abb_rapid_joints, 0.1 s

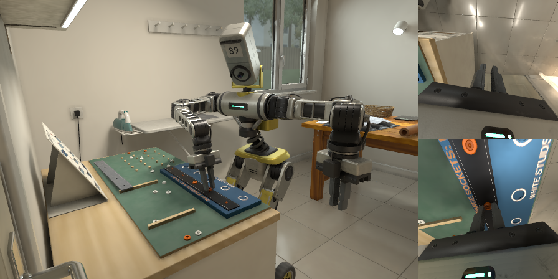R joints 90 -11 -98 59 -83 70 -12, 466 165 855, 4 24 -97, -99 16 0, 17. L joints 100 71 -94 57 90 -96 -34, 435 590 931, 0 0 -100, 32 95 0, 14. Torso joints 338. Base. Camera 1041 791 1245, -66 -71 -25, -72 69 -4
T_ROB_R: MoveAbsJ [90.0,-11.0,-97.6,58.5,-83.2,69.9,-12.4], vmax, fine, tool0;
T_ROB_R: g_MoveTo 16.5;
T_ROB_L: MoveAbsJ [99.8,71.3,-94.3,56.6,90.0,-96.0,-33.6], vmax, fine, tool0;
T_ROB_L: g_MoveTo 13.7;
Set_torso [338.2];
Set_base [0.0,0.0,0.0];

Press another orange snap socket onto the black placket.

T_ROB_R: MoveAbsJ [89.2,-11.1,-98.0,58.4,-83.6,69.2,-12.5], vmax, fine, tool0;
T_ROB_R: g_MoveTo 0.0;
Set_base [0.1,-0.1,0.0];
